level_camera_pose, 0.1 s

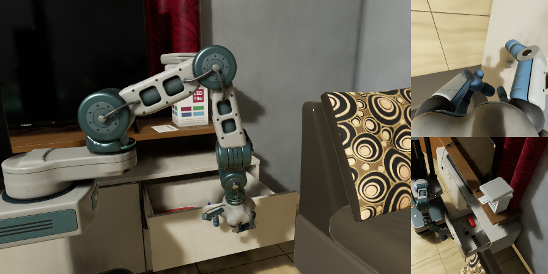R 98 528 855, 13 89 43, 37 -45 81, 32, tips 0 28 121, 81 0 158, 0 79 158, 0 0 150. Camera 656, -1 25 97, 100 2 0
R524632464513589543537455581032t500500500i500500500m500500500r500500500

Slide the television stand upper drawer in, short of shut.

R525635464513589543536455582032m500500501
